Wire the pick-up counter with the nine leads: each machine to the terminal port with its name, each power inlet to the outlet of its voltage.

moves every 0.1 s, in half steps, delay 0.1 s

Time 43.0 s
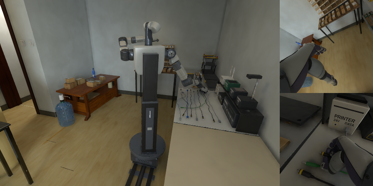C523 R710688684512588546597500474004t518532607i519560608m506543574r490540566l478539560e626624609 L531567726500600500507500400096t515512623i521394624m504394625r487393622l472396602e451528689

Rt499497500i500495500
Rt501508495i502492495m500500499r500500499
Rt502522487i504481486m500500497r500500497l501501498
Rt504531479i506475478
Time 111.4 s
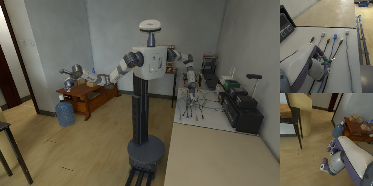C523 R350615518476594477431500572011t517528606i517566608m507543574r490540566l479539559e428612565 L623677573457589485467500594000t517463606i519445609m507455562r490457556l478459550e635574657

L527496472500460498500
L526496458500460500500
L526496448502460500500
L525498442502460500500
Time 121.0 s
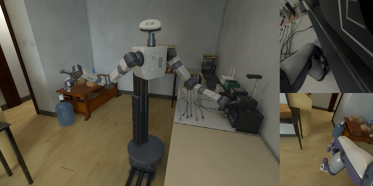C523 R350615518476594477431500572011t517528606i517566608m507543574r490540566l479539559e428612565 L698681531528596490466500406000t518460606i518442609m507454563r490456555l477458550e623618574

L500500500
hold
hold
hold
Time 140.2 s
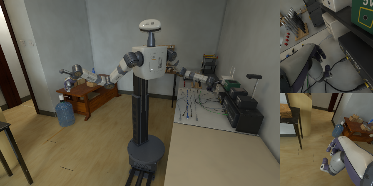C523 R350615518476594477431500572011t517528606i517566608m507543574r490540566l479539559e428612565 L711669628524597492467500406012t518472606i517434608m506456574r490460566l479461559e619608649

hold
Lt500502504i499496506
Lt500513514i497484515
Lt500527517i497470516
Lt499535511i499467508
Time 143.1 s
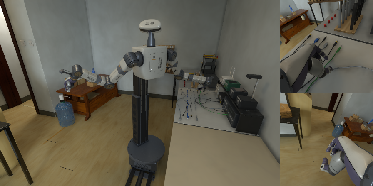C523 R350615518476594477431500572011t517528606i517566608m507543574r490540566l479539559e428612565 L693671662533591525562500421014t515474624i516433625m506456575r490460567l478461560e614615645

L478504543505462497500
L480504543505462497500
L480502541505464497500
L480502543505464495500
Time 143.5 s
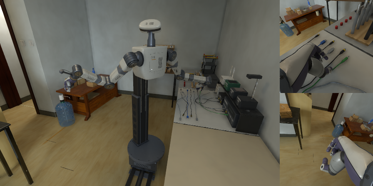C523 R350615518476594477431500572011t517528606i517566608m507543574r490540566l479539559e428612565 L689671670528589535579500438015t515474624i516433625m506456575r490460566l478461560e616615643

L480502543505462497500
L482502540505464497500
L486502531504472499500
L488502523504480499500
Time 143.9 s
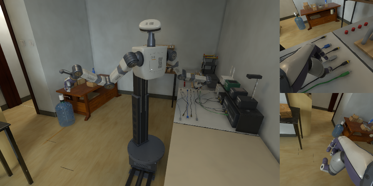C523 R350615518476594477431500572011t517528606i517566608m507543574r490540566l479539559e428612565 L685672679519587545592500460015t515474624i516433625m506456575r490460566l478461560e620614641

L494500511502488500500
hold
hold
hold
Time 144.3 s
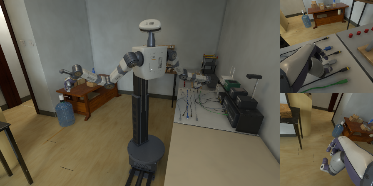C523 R350615518476594477431500572011t517528606i517566608m507543574r490540566l479539559e428612565 L683672682515587548595500470015t515474624i516433625m506456575r490460566l478461560e622612640

L496512509
L489526518
L483536528500498500500
L483540528
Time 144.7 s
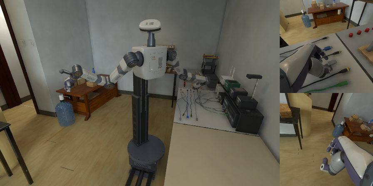C523 R350615518476594477431500572011t517528606i517566608m507543574r490540566l479539559e428612565 L682675685515587548595500470015t515474624i516433625m506456575r490460566l478461560e622612640

L489534518
L495526507
L500518500
L500514500
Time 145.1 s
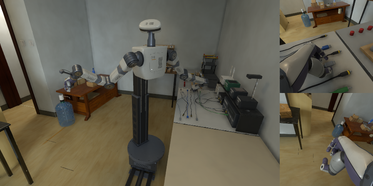C523 R350615518476594477431500572011t517528606i517566608m507543574r490540566l479539559e428612565 L680682688515587548596500470015t515474624i516433625m506456575r490460566l478461560e623612639

hold
L500504500
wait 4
L500500500
Lt500494500i500504500
Lt500496499
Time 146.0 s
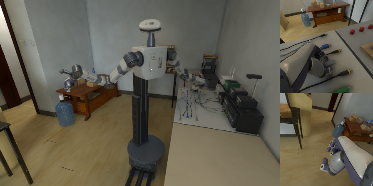C523 R350615518476594477431500572011t517528606i517566608m507543574r490540566l479539559e428612565 L680683688515587548596500470014t515474624i516433625m506456575r490460566l478461560e625612638

Lt501484495i502514496m500500498r500500498l501500498
Lt502471489i504527489m500500497r500500497l501500497
Lt504465483i506533483m500500497r500500497
Li503532483m500500497r500500497l501500497
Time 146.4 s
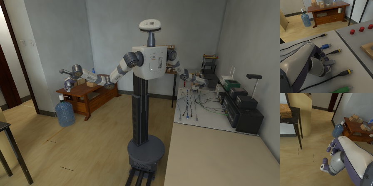C523 R350615518476594477431500572011t517528606i517566608m507543574r490540566l479539559e428612565 L680683688515587548596500470003t515466623i519439624m506456573r490460564l479461558e625612638

L500498500t508468484m500500497r500500497
L500498500t511469484m500500497r500500497l501500498
L500494500m500500497r500500497l500500498
L500484500t511468484m500500497l500500498
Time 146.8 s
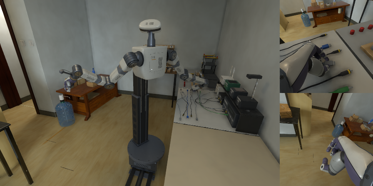C523 R350615518476594477431500572011t517528606i517566608m507543574r490540566l479539559e428612565 L680683688515587548595500470001t511464622i517440624m506456569r490460561l479461555e624612638

L500474500
L500466500m500500497r500499498l500499498
L498466500
L500478500
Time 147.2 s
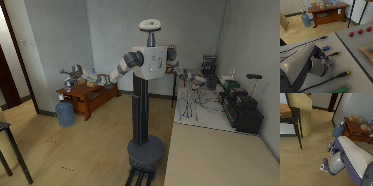C523 R350615518476594477431500572011t517528606i517566608m507543574r490540566l479539559e428612565 L680677688515587548595500470002t517465623i517440624m506456565r490460558l479460553e621613641

L500492500t504467483m500499498r499499499l500499499
hold
hold
Lr500498499l500499499
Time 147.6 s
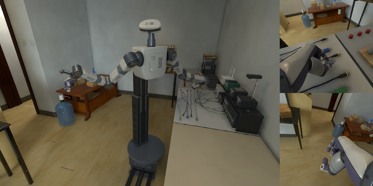C523 R350615518476594477431500572011t517528606i517566608m507543574r490540566l479539559e428612565 L680675688515587548596500470002t517465623i517440624m506455563r490459557l478459552e621613642

Lt504470485i505529485
Lt503472487i504527487e500512482
L502498500t503473488i504526488e501520467
Lt503474488i504525488e504524458
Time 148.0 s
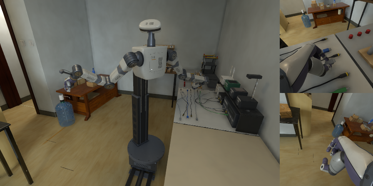C523 R350615518476594477431500572011t517528606i517566608m507543574r490540566l479539559e428612565 L680675688515586548595500470003t517465623i516440624m506455563r490457556l478458551e621613641

L500500500t502475489e506520458
Li503524488e507518456
Lt502476490i503524489e509514455
Le512510457
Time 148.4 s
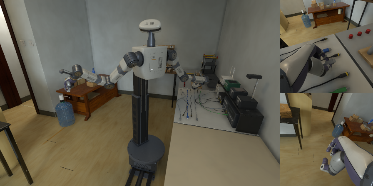C523 R350615518476594477431500572011t517528606i517566608m507543574r490540566l479539559e428612565 L680675688515587547595500470003t517465623i517439624m506455563r490457556l478458551e622618630

Le515506456
L502496498502502500500e510506459
L503488495502508500500i504523490e496514472
L506476491502516500500
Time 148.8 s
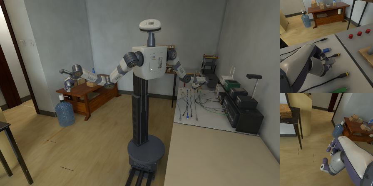C523 R350615518476594477431500572011t517528606i517566608m507543574r490540566l479539559e428611565 L680675688515587547595500470003t517465623i516440624m506455563r490457556l478458551e624619623

L509462484500526500500
L509452476500534500500
L512448467500538500500t507478491i497524489
L511450453500538500500
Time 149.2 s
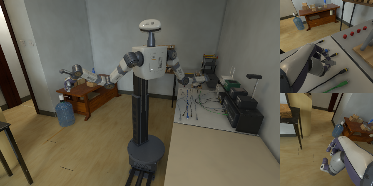C523 R350615518476594477431500572011t517528606i517566608m507543574r490540566l479539559e428612565 L682667684524587544587500451001t512463622i523440624m506455563r490457556l478458551e615627619

L511452432500538500500t510478491
L509456414500538500500t510477490i503523489
L509456404500538500500
L510458400500538500500t501476490i504522490e461518479
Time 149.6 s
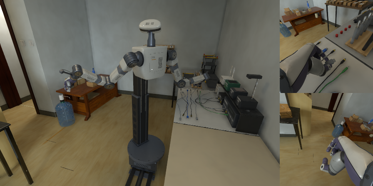C523 R350615518476594477431500572011t517528606i517566608m507543574r490540566l479539559e428612565 L685658671534587536573500432003t520465623i516440624m506455563r490457556l478458551e608631615

L510458400500538500500
L506464401500536500500
L501476398500534500500t497477490
L497488395500530500500
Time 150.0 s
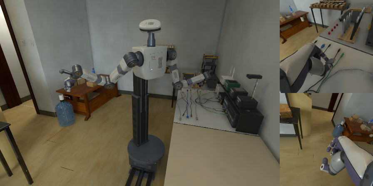C523 R350615518476594477431500572011t517528606i517566608m507543574r490540566l479539559e428612565 L687649648543587525550500413002t521465623i516440624m506455563r490457556l478458551e599635609

L492496393500526500500e470512473
L490500392500524500500e472510475
L490500394500526500500
L490500392500526500500
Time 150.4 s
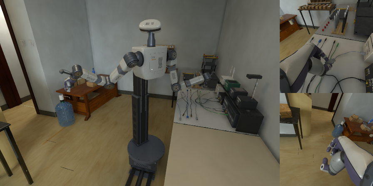C523 R350615518476594477431500572011t517528606i517566608m507543574r490540566l479539559e428612565 L686648628547587518535500406002t519465623i516439624m506455563r490457556l478458551e595637605

L490500392500526500500
L490502392498524500500
L490500394498524500500e490500482
L490502394500524500500t499478490i504524489e496500489
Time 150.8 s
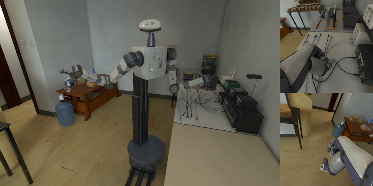C523 R350615518476594477431500572011t517528606i517566608m507543574r490540566l479539559e428612565 L684648606549587509517500402002t518465623i516439624m506455563r490457556l478458551e590638597

L490502394500526500500e494500483
L488506392500524500500e492500469
L484512393500522500500
L478520394500520500500t507478491
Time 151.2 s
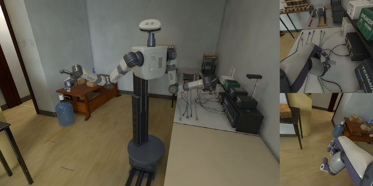C523 R350615518476594477431500572011t517528606i517566608m507543574r490540566l479539559e428612565 L681649580550587500499501400001t511464622i522440624m506455563r490457556l478458551e588638591

L476526395498518500500t510479491
L477528397498516500500e486496464
L477530397500516500500t511478491e504496479
L475532397500516500500e511494482
